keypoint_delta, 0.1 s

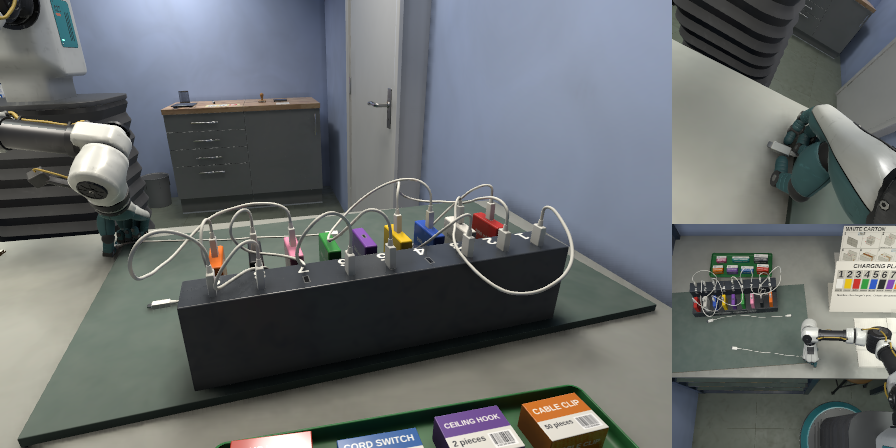R -453 351 711, -20 98 -4, -12 1 99, 8, tips 18 31 106, 18 64 108, 7 43 74, -10 40 66, -22 40 59. Base. Camera 347, -1 39 92, 100 2 0

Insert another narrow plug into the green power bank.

R500500500499500506500500493t500505500i501495500m500500500r500500499l500500499 B500500500
